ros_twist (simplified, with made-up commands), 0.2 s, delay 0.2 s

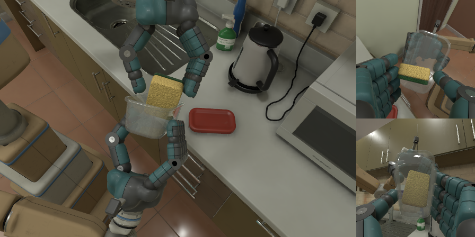R 543 121 323, -15 83 54, 98 18 0, 69, tips 0 -49 180, 43 46 183, 14 46 183, -14 46 183, -43 46 183. L 529 194 379, 33 -62 -71, -84 -53 7, 74, tips 0 53 180, 43 -47 184, 14 -47 184, -14 -47 184, -43 -47 184. Camera 703 -85 757, -24 48 -84, 88 48 2

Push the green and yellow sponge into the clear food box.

right_twist: {linear: {x: 0.000, y: 0.000, z: 0.000}, angular: {x: 0.00, y: 0.00, z: 0.00}}
right_gripper: {position: 0.054}
right_thumb: {thumb_x: 0.000, thumb_y: 0.000, thumb_z: 0.000}
right_index: {index_x: 0.000, index_y: 0.000, index_z: 0.000}
right_middle: {middle_x: 0.000, middle_y: 0.000, middle_z: 0.000}
right_ring: {ring_x: 0.000, ring_y: 0.000, ring_z: 0.000}
right_little: {little_x: 0.000, little_y: 0.000, little_z: 0.000}
left_twist: {linear: {x: -0.042, y: 0.018, z: 0.029}, angular: {x: -0.01, y: -0.08, z: -0.29}}
left_gripper: {position: 0.075}
left_thumb: {thumb_x: 0.000, thumb_y: -0.016, thumb_z: 0.000}
left_index: {index_x: 0.000, index_y: 0.000, index_z: 0.000}
left_middle: {middle_x: 0.000, middle_y: 0.000, middle_z: 0.000}
left_ring: {ring_x: 0.000, ring_y: 0.000, ring_z: 0.000}
left_little: {little_x: 0.000, little_y: 0.000, little_z: 0.000}
